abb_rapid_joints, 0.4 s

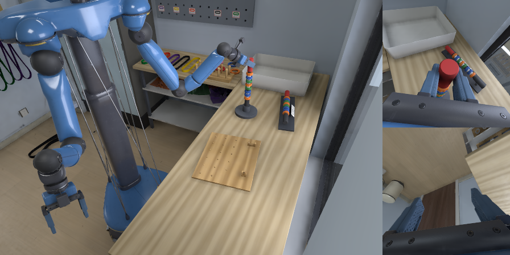R joints 23 20 110 0 -108 -23, 549 -416 242, 35 -15 -93, 3 99 -15, 94. L joints 56 20 116 -18 -83 -165, 345 733 343, 17 80 -58, 98 -21 0, 29. Torso joints 715. Base. Camera 1205 -366 1003, -62 47 -63, 64 77 -6
T_ROB_R: MoveAbsJ [23.3,20.1,110.3,0.1,-108.1,-23.2], vmax, fine, tool0;
T_ROB_R: g_MoveTo 94.0;
T_ROB_L: MoveAbsJ [56.1,20.1,115.8,-18.0,-83.4,-164.8], vmax, fine, tool0;
T_ROB_L: g_MoveTo 29.3;
Set_torso [715.2];
Set_base [0.0,0.0,0.0];

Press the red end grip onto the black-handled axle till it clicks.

T_ROB_R: MoveAbsJ [23.4,20.0,110.2,0.2,-108.0,-23.2], vmax, fine, tool0;
T_ROB_L: MoveAbsJ [56.2,20.0,116.0,-17.9,-83.4,-164.9], vmax, fine, tool0;
T_ROB_L: g_MoveTo 0.0;
Set_base [0.0,-0.3,0.0];
